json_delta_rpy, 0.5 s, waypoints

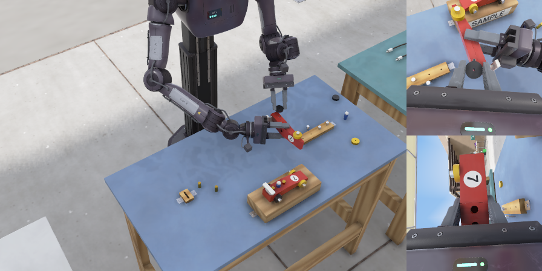R 627 15 131, 50 87 0, 0 0 -100, 44. L 549 33 184, 61 -24 -75, -37 -93 0, 29. Base. Camera 1576 -770 1396, -62 29 -73, 44 90 -3

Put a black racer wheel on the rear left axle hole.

{"right": {"position": {"x": 0.7, "y": 0.3, "z": -0.1}, "rotation": {"roll": 0.0, "pitch": -0.1, "yaw": 0.0}, "grip": 0.31}, "left": {"position": {"x": 23.5, "y": -8.5, "z": -14.8}, "rotation": {"roll": 0.0, "pitch": 0.0, "yaw": 0.1}, "grip": 0.22}, "base": {"forward": -0.1, "left": -0.1, "turn_left": 0.0}}
